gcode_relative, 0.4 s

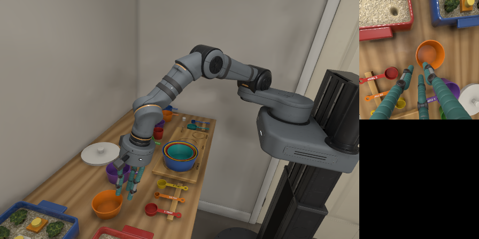R 568 346 68, 19 13 -97, 81 54 23, 32. Base. Camera 315 811 608, 18 -88 -45, -97 -24 9

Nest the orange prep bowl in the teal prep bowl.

G91 G1 X6.0 Y2.2 Z-17.8 A-0.1 B0.1 C0.0 S0.1
